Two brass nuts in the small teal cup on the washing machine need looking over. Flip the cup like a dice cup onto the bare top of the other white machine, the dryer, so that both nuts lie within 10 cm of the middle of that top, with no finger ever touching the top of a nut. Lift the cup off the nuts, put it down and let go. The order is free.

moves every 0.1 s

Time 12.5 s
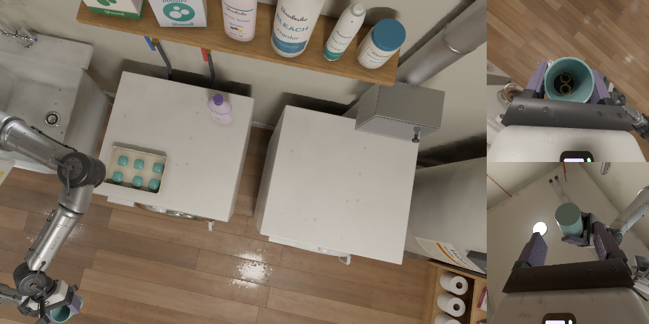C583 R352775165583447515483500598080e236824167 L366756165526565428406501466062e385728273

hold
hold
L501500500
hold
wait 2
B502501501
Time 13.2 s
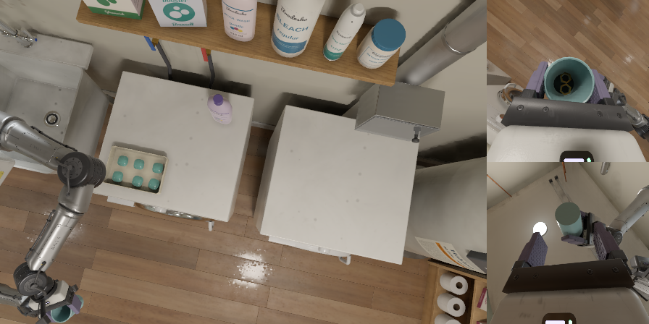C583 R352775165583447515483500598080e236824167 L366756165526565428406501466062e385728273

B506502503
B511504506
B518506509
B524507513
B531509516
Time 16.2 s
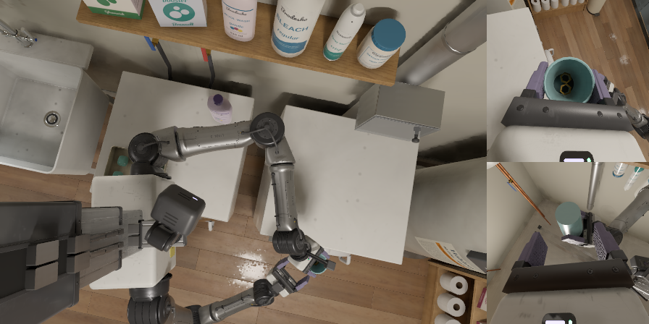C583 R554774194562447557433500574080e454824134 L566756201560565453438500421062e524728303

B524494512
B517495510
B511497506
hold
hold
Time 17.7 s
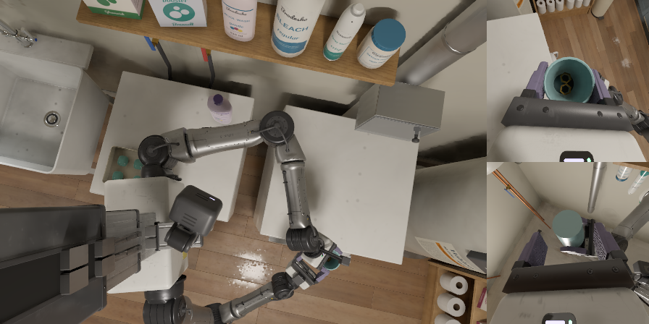C583 R569769203561446559431500572080e475822136 L575756203562565455441501419062e530728304

R514488514
R509492510
R507495507
hold
R501499501
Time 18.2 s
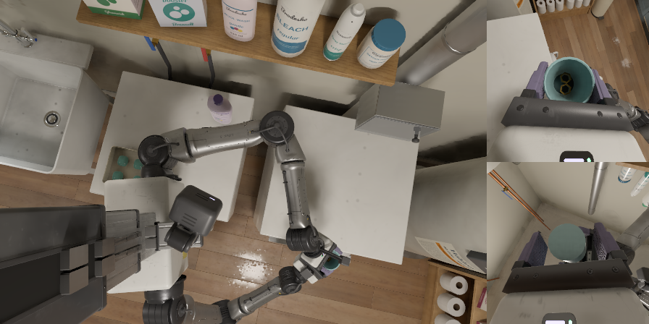C583 R574764208561447559431500572080e483820139 L575756203562565455441501420062e530728304

hold
R500499500500500500495
hold
hold
hold
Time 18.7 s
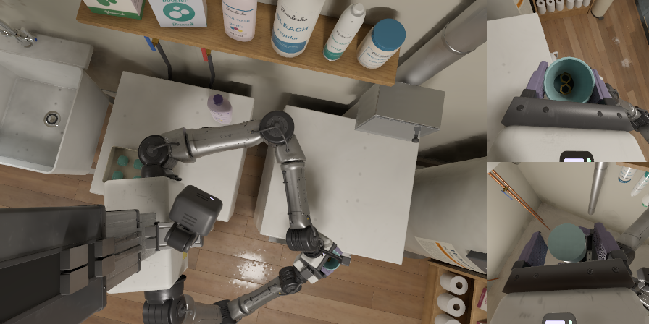C583 R574764208561447559431500572080e483820139 L575756203562565455441501420062e530728304

hold
R500500500500500500495
hold
R500500500500500500495
hold
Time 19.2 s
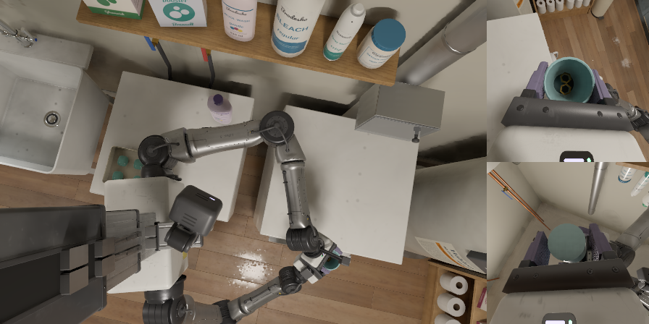C583 R574764208561447559431500572065e483820139 L575756203562565455441501420062e530728304

R500500500500500500495
hold
R500500500500500500495
hold
R500500500500500500495
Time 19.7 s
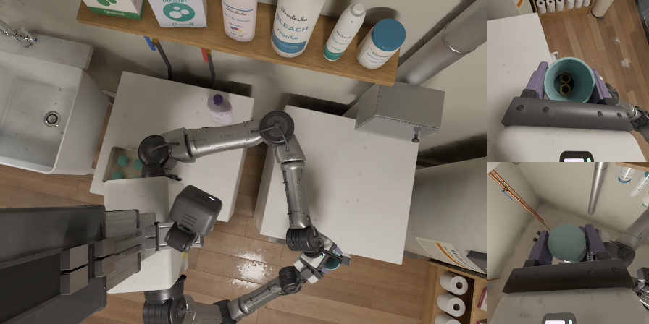C583 R574764208561447559431500572055e483820139 L575756203562565455441501420062e530728304

hold
hold
hold
R500500500500500500495
hold
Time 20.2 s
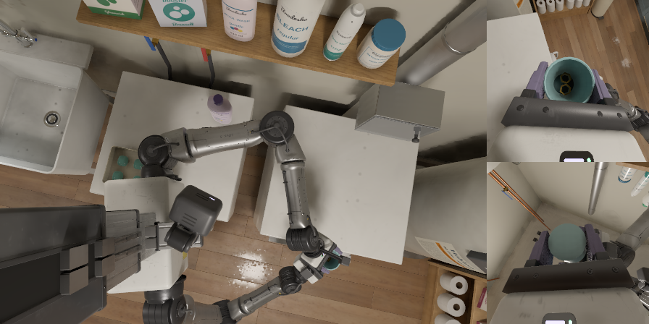C583 R574764208561447559431500572053e483820139 L575756203562565455441501420062e530728304

hold
L500500500500500500518
hold
hold
hold
hold
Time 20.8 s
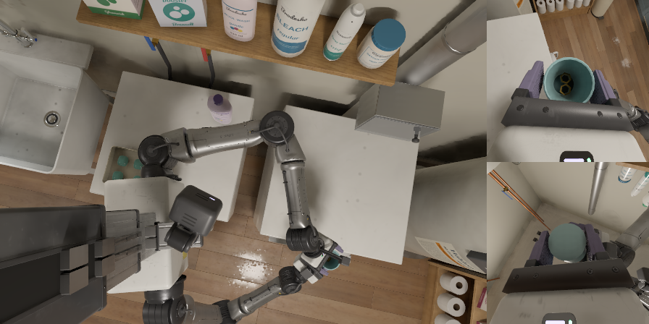C583 R574764208561447559431500572053e483820139 L575756203562565455441501420079e530728304

hold
L496495503
L488487509
R502501504498499502500 L480477515
R506502512495497505500 L475470518
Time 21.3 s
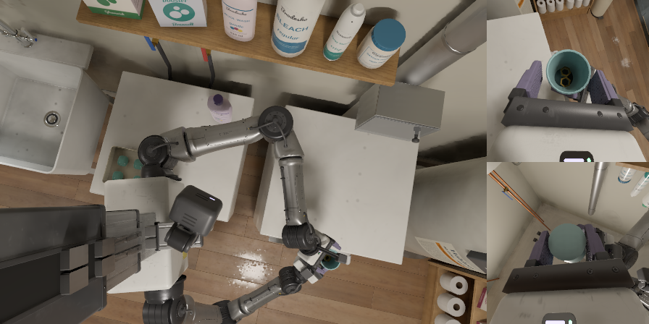C583 R574765208561448560430500572053e484820138 L570751207562565455441501419080e528724308

R511504519492496508500 L477463516
R514507524489494510500 L482458512
R515510528487493512500 L487460507
R516512530485492513500 L491467503
R517515532483492513500 L495479502
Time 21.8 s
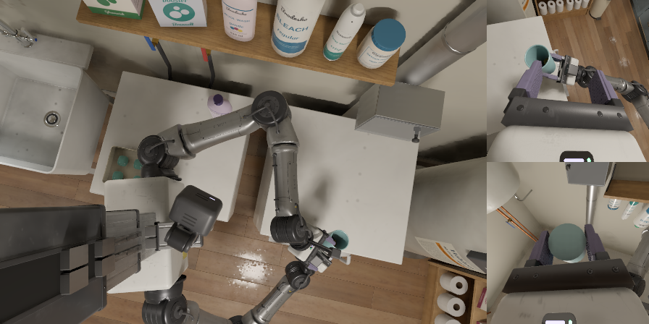C583 R581768221561472574423500564053e501802127 L561732212562565455441501419080e524713314

R518516533481492512500
R518518535479491509500
R519519535476491506500 L500500500
R519519536473490500500
R519519536469488492500
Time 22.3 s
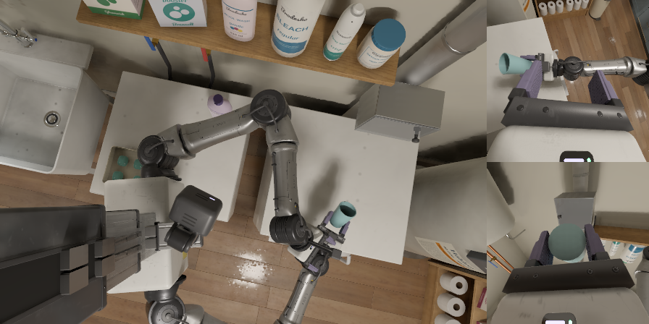C583 R590778239550510586414512549053e526765130 L561730212562565455441501419080e524712314

R519520536467485483500
R520520535465482475500
R519521534465478469500
R518520533466475465500
R517521532469473462500
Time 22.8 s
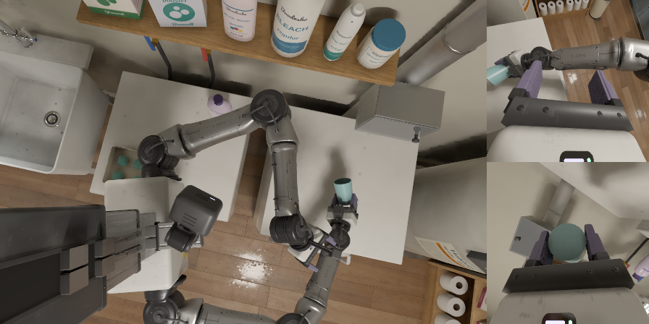C583 R601788257534543584426567495053e539737159 L561730213562565455441501419080e524712314

R516520531473471460500
R514519528476471458500
R513518525480471456500
R511517522483471455500
R509517517484471456500
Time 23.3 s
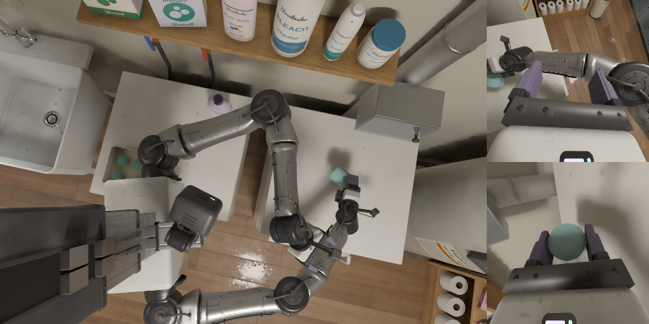C583 R608797271530554579507581442053e539747180 L561730213562565455441501419080e524712314

R506516512485471457500
R503515506485472459500
R501513501486474462500
R500510500487476465500
R500510499489480469500
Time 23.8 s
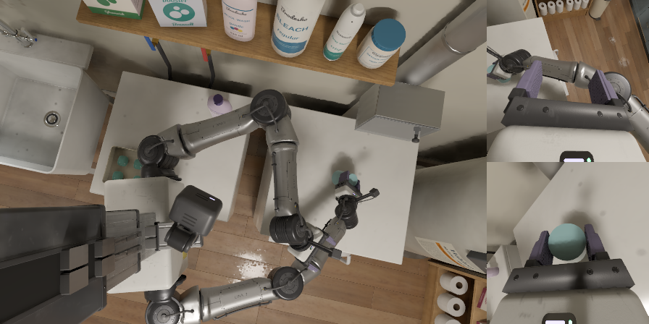C583 R610805274529554579579533449053e537759186 L561730212562565455441501420080e524712314

R499508500492484475500
R500506500494488482500
R500504500495491488500
R500502500497495493510
R500500500499498497509
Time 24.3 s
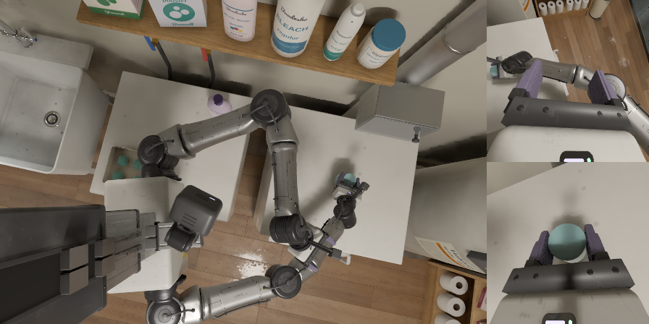C583 R610807274529553579594501465053e536763186 L561730213562565455441501420080e524712314

hold
R500500500
hold
hold
hold
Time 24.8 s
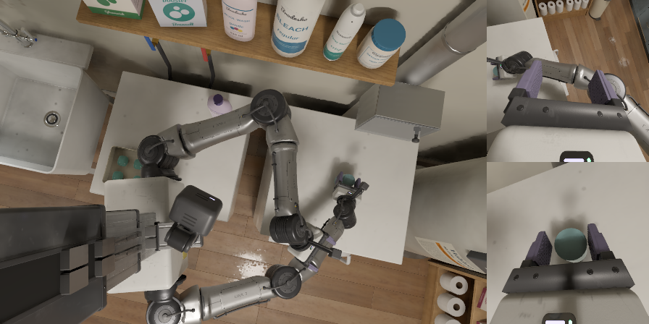C583 R610807274529553579594500465062e536763186 L561730213562565455441501420080e524712314

hold
hold
hold
L500500499
hold
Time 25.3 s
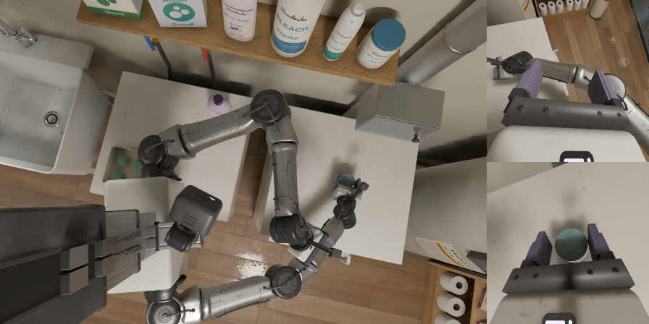C583 R610807274529553579594500465062e536763186 L561730212562565455441501420080e524712314

hold
hold
R502505500
R503510499
R501511499
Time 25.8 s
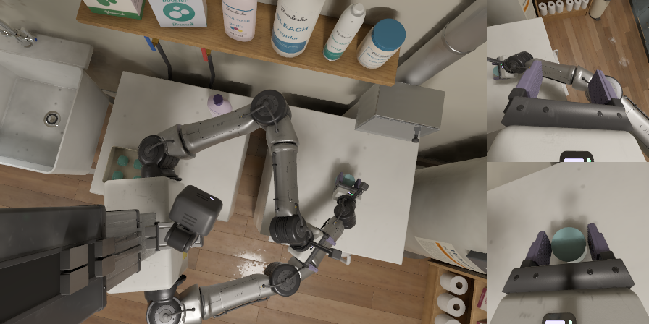C583 R610810274529553579594501465062e535764188 L561730212562565455441501420080e524712314

R501508499500500500495
hold
hold
hold
hold
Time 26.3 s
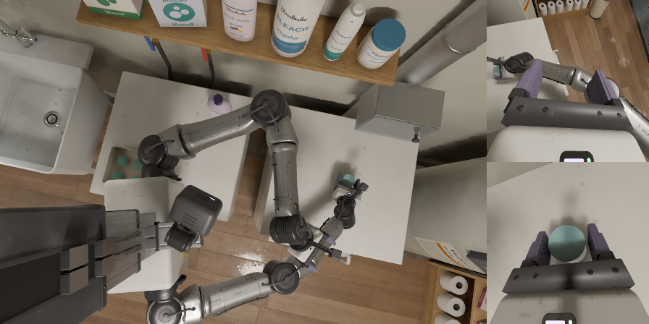C583 R611811274529553579594501465062e535766189 L561730212562565455441501420080e524712314

hold
R500500500500500500495
hold
R500500500500500500495
hold
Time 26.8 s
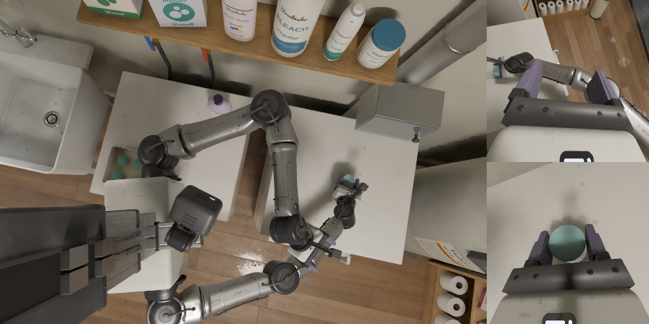C583 R611811274529553579594501465055e535766189 L561730212562565455441501420080e524712314

R500498500
R500489500500500499500
R500478500
R500467499
R500460499500500501500
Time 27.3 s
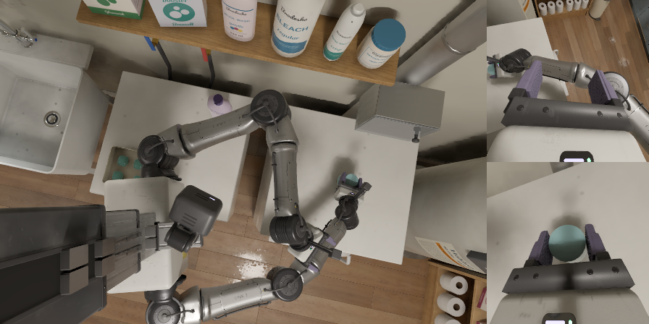C583 R611801274530553579594500465055e537760185 L561730212562565455441501420080e524712314

R498457497502503505500
R496457494504507510500
R492461486507512518500e506458474
R487467479510516525500e503458467 Le500500500
R483475472515521531500
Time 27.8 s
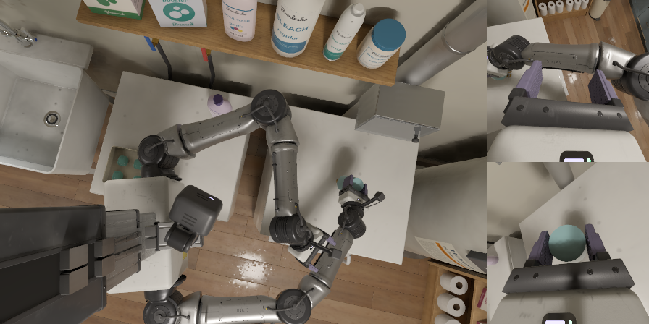C583 R607783269530553580584525452055e540741173 L561730212562565455441501420080e524712314

R480483468520524535500
R478489465525526538500
R478493464528527540500
R477495463532526540500
R478496463535525540500
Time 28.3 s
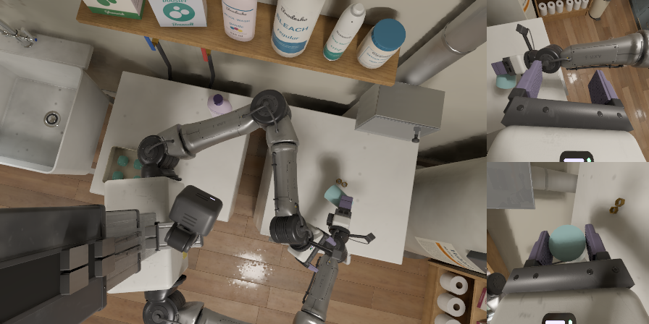C583 R596777251537537585520586453055e536733147 L561730212562565455441500420080e524712314

R478496463538523540500
R478495463540520538500
R479495464540516535500
R481496465539512531500
R482495467537509527500
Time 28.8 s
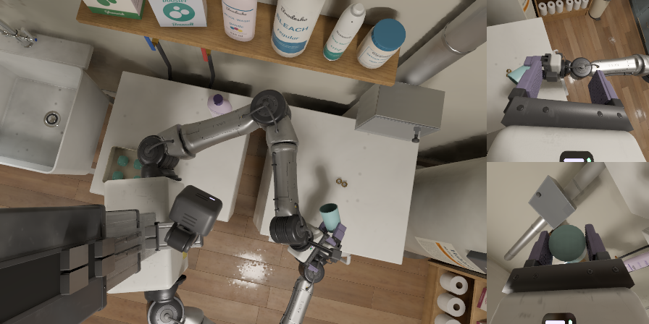C583 R585774232551507586452585522055e522764122 L561730212562565455441500420080e524712314

R483496468536507524500
R483495468535505522500
R482496466535503519500
R481495464534501515500
R482494464532500511500
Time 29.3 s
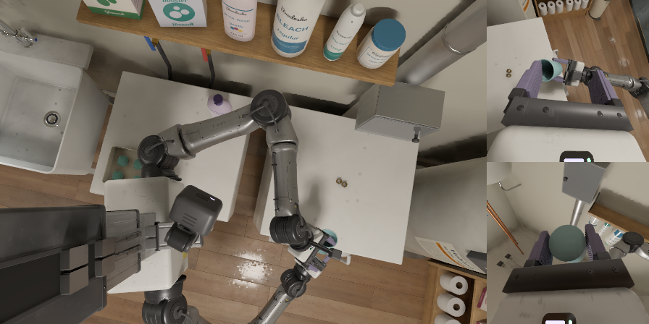C583 R574771214560475576430529565055e497798118 L561730212561565455441500420080e524712314

R485491467530500508500
R495487480526501504500
R505486494521501500500
R509488502515502496500
R507492503510503495500
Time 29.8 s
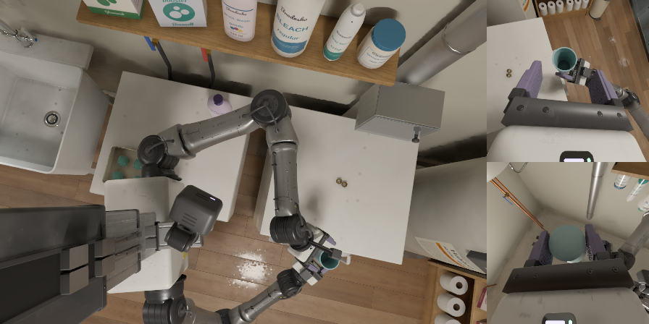C583 R574765207561450561430501571055e484816131 L561730212562565455441501420080e524712314

R503497502505502497500
R501500501502501499500
hold
hold
L504508497
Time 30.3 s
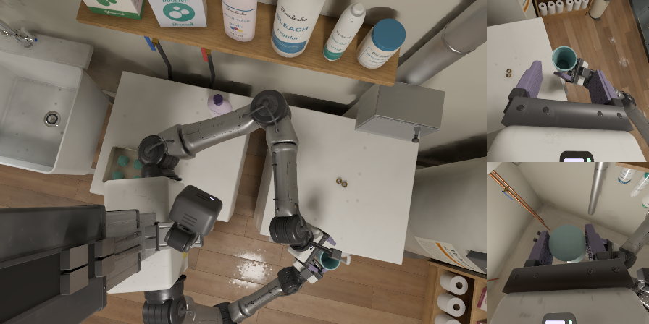C583 R574764208561447559431500572055e483819137 L561730212562565455441501420080e524712314

L509517494
L515526490
L518530488
L519533488
L518533488499500500500
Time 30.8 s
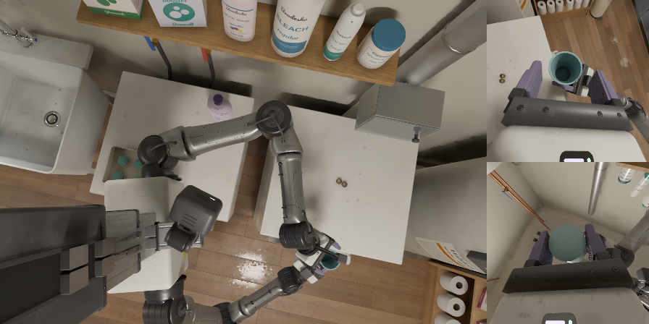C583 R574764208561447559431500572055e484819137 L568743207561565455441500420080e527720309

L515527490
L511520492
L508513495
L506510497
hold
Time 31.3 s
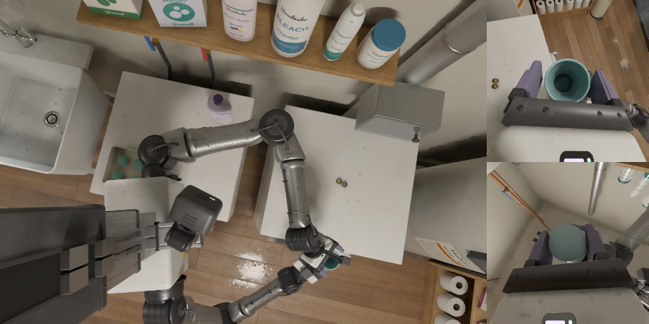C583 R574764208561447559431500572055e484819137 L574753204561564455441500419080e529726305

hold
L500500500
L500500500500500500494
hold
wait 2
L500500500500500500494
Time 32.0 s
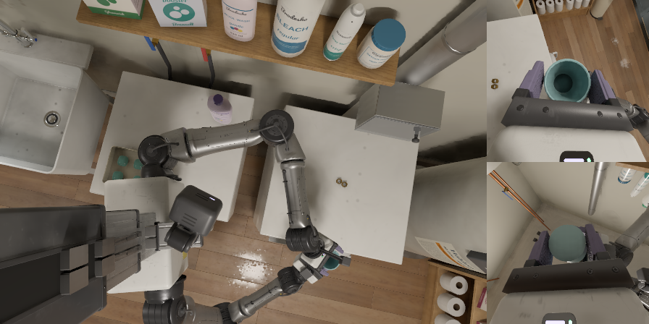C583 R574764208561447559431500572055e484819137 L574753204561564455441500419074e529727305

hold
L500500500500500500494
hold
L500500500500500500494
hold
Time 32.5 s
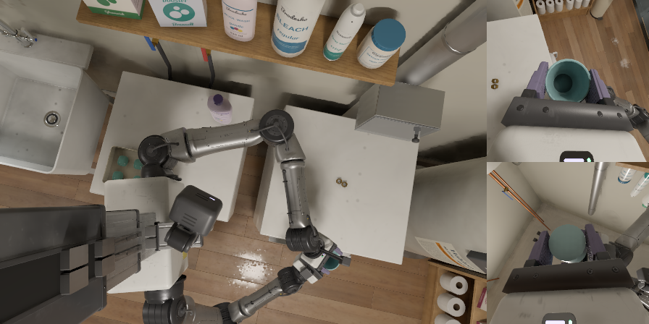C583 R574764208561447559431500572055e483819137 L574753204561564455441500419061e529727305

L500500500500500500494
hold
hold
hold
R500500500500500500524
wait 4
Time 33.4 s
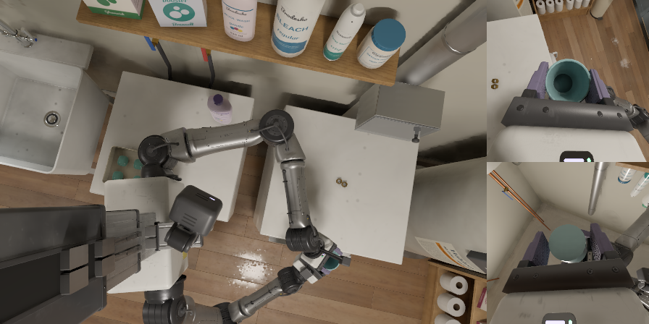C583 R574765208561447559431500572074e483819137 L574753204561564455441500419060e529727305

hold
hold
hold
R496503496
R489509489
R481516482 L500503502500499500500
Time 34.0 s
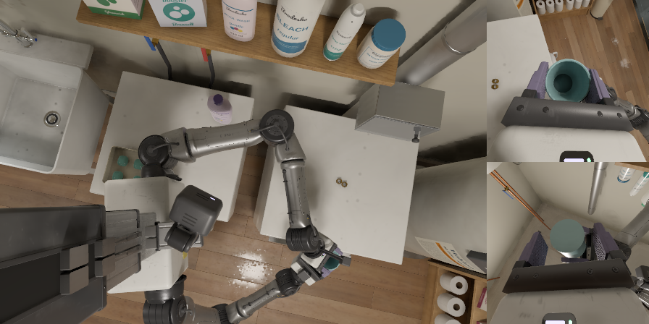C583 R572766206561447559431500572079e481820135 L574753204562564455441500419060e529727305

R476522477e464508488 L501509507500498500500
R477520478 L502518515500496500500
R482517483 L503525522500494500500
R489510489 L504531526500493500500
R495504495 L504535529500492500500
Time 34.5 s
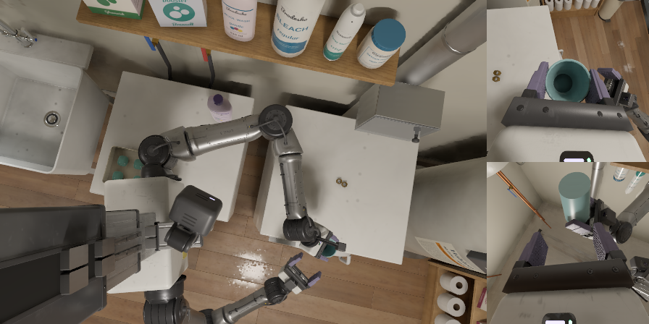C583 R562775196561447559431500572079e466822130 L575765213566564460448500414060e529732311

L504539530500492500500
L504541529500492500500
L503543524500493500500
L502545520500495500500
L502547515500496500500
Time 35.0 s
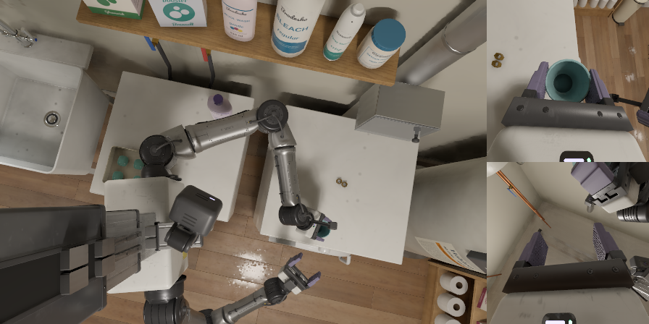C583 R562775196561447559431500572079e465822130 L577787226570564468459500409060e526746319

L502548510
L501546504
L500540501
L500532500
L500525500
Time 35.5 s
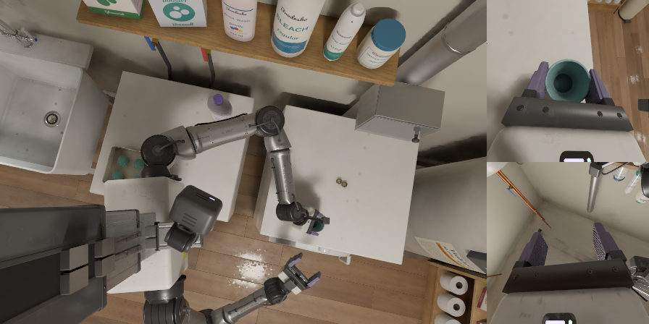C583 R562775196561447559431500572079e465822130 L577808228570564469460500408060e525760319

L500518500
L500512500
L500507500
hold
hold
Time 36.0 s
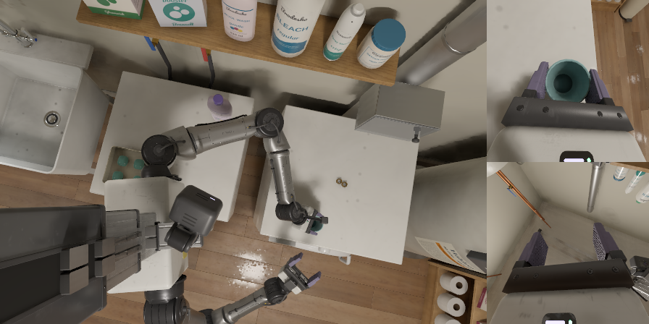C583 R562775196561447559431500572079e465822130 L578812228570564469460499408060e524763319

L499502500501499499526
hold
hold
hold
hold
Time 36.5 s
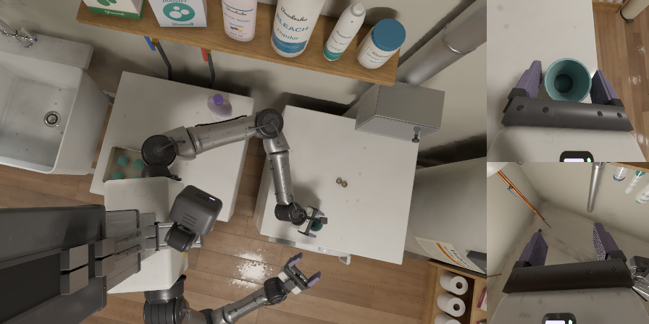C583 R562775196561447559431500572079e465822130 L577813228571564470461500408085e524764318

hold
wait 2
L497496502
L491489504
L484480507
L477471510
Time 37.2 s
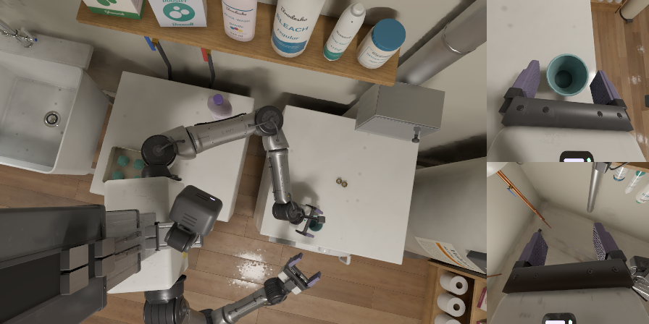C583 R562775196561447559431500572079e465822130 L574808229571564470461501408086e523761321

L475463511
L476460510
L480463509
L485471507
L490481504
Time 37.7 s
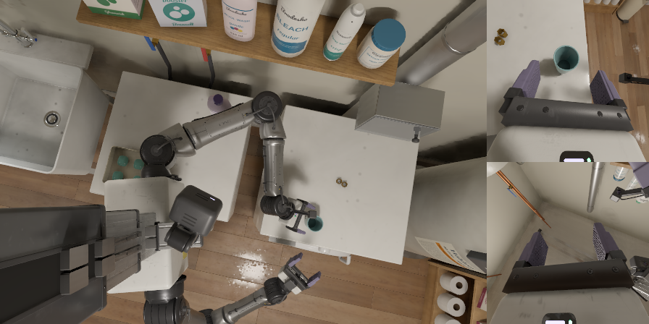C583 R562775196561447559431500572079e465822130 L563791234571564470461501408086e522751329

hold
hold
hold
hold
L500499500
hold
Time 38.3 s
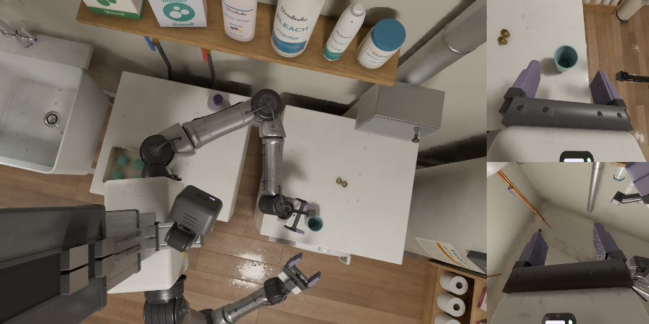C583 R562775196561447559431500572079e465822130 L561788235571564470461501408086e522750329

hold
hold
hold
hold
hold
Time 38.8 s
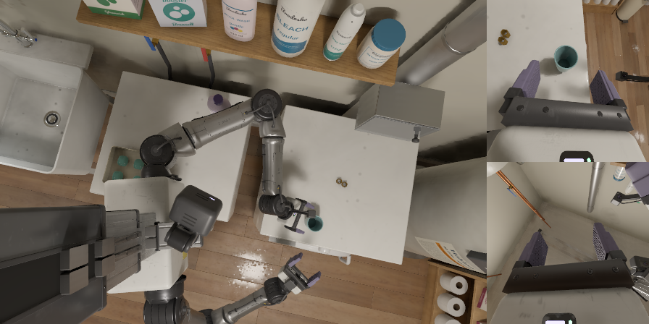C583 R562775196561447559431500572079e465822130 L561788235571564470461501408086e522750329

hold
hold
hold
hold
hold
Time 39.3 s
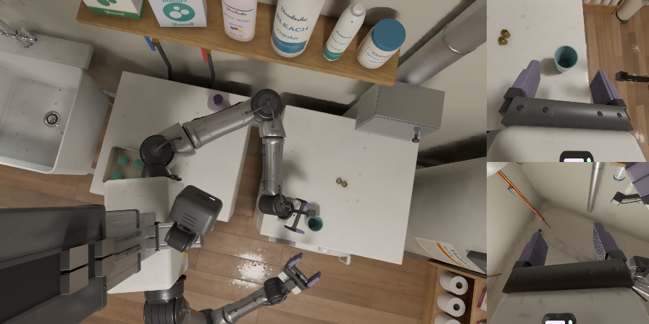C583 R562775196561447559431500572079e465822130 L561788235571564470461501408086e522750329

done
